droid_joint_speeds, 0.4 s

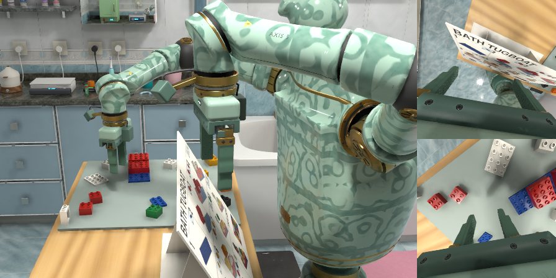R joints 111 41 -112 87 -107 93 -138, 545 -255 93, -1 0 -100, -45 -89 1, 46. L joints 158 54 -127 108 164 -117 84, 406 295 314, -1 1 -100, 0 -100 -1, 110. Torso joints 315. Base. Camera 571 969 619, -21 -91 -35, -98 22 0

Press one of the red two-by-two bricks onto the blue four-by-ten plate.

[-0.18, -0.44, 0.13, -0.57, -0.01, 0.06, 1.11, 0.59, 0.00, 0.00, 0.00, 0.00, 0.00, 0.00, 0.00, 0.00, 0.000, 0.000, 0.000, 0.000]
